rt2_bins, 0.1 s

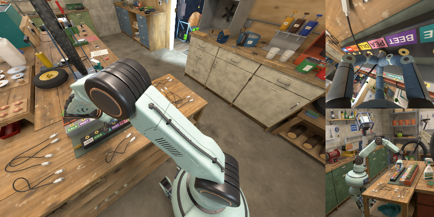R 499 150 949, 12 -54 -83, 84 50 -20, 1, tips 0 -11 131, 4 2 129, -10 5 132. Base. Camera 31 164 1510, 50 -37 -78, -60 -80 0

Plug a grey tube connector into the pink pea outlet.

0 128 128 132 128 128 128 255 128 128 128 128 128 128 128 128 128 128 128 128
